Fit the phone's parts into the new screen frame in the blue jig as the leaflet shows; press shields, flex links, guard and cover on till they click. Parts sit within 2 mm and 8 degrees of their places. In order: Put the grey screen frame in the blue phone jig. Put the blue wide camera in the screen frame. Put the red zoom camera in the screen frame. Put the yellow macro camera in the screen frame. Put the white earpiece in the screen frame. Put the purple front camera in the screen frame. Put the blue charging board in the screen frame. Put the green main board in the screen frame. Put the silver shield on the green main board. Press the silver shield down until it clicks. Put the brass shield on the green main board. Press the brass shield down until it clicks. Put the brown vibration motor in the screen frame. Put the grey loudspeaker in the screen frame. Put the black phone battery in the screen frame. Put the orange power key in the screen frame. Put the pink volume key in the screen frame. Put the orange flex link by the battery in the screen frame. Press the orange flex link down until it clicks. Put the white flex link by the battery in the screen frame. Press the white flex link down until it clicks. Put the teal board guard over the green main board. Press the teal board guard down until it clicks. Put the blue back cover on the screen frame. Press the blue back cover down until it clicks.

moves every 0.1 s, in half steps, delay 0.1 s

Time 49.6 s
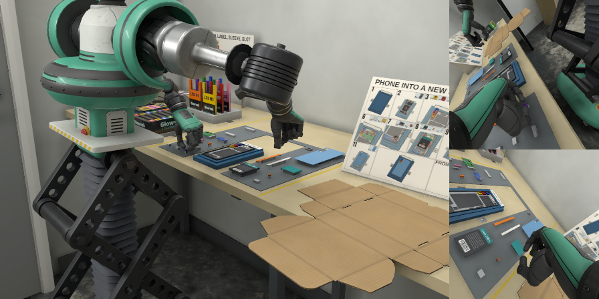C518 R539605569501600501544499590002t517534607i518560608m506543575r490540566l479539560e519535465 L466626628500600501433499574003t518466606i518440608m506457574r490460566l479461559e382539671

L500500500
Li500506500
Lt500502500i500501499
Lt500499498i500503497m500500499r500500499l500500499
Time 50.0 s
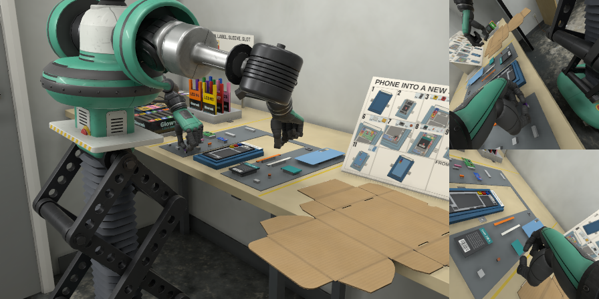C518 R539605569501600501544499590002t517534607i518560608m506543575r490540566l479539560e519535465 L466626628500600501433499574000t518464607i519444609m506457574r490460566l479461559e382539671

Lt501497497i501504497m500500497r500500497l500500497
hold
Lm500500497r500500497l501500497
Lm500500497r500500497l501499498
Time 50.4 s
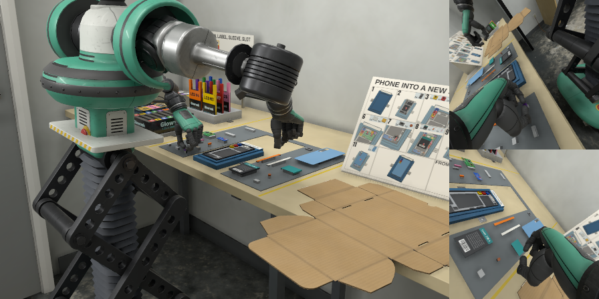C518 R539605569501600501544499590002t517534607i518560608m506543575r490540566l479539560e519535465 L466626628500600501433499574000t518465606i519445608m506457571r490460563l479461556e382539671

Lm500500497l501499498
Lm500500497r500500497l500500498
L504492498
L514476497m500500497r500499498l500499498
